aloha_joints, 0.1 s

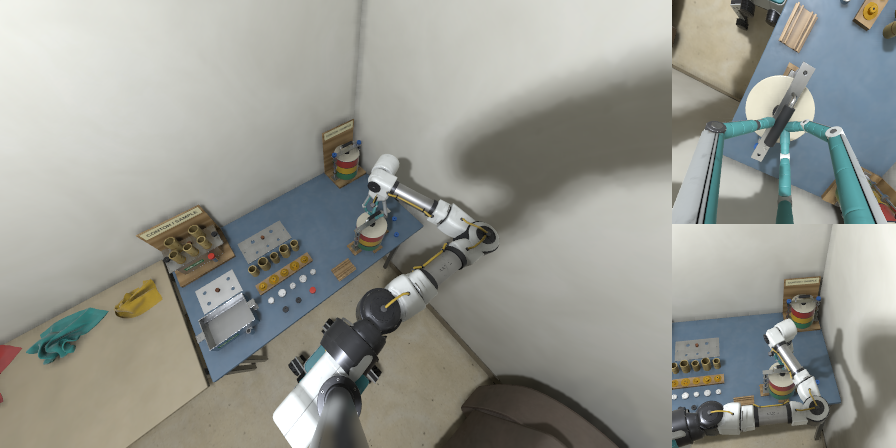R joints 95 108 -85 122 94 -98 26, 305 -590 240, 1 1 -100, 98 -19 1, 9, tips 0 -21 199, 5 4 199, -3 4 200. Torso joints 397. Base. Head -46 59. Camera 34 -61 1106, 36 -37 -86, -72 -69 0
[1.656, 1.885, -1.482, 2.132, 1.638, -1.702, 0.445, 0.05, 0.000, -0.021, 0.199, 0.005, 0.004, 0.199, -0.003, 0.004, 0.200, 0.397, 0.000, 0.000, 0.000, -0.809, 1.029]

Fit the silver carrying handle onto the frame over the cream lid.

[1.655, 1.883, -1.484, 2.131, 1.637, -1.699, 0.445, 0.09, 0.000, -0.005, 0.193, -0.015, -0.008, 0.189, 0.018, -0.011, 0.188, 0.397, 0.000, 0.000, 0.000, -0.809, 1.029]
